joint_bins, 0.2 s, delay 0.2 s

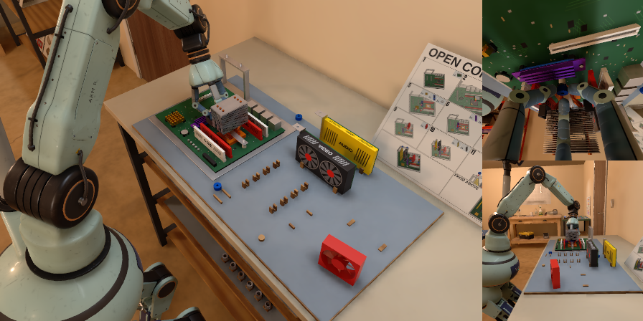R joints -29 27 96 -29 71 88, 416 125 62, -8 -49 -87, 73 -62 28, 19, tips 0 -19 146, 18 8 147, -11 9 144. Torso joints 208. Base. Camera -37 -581 726, 42 56 -71, 78 -63 -4

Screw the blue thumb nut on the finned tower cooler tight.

126 123 141 115 113 116 41 128 128 128 128 128 128 127 128 128 128 128 128 128
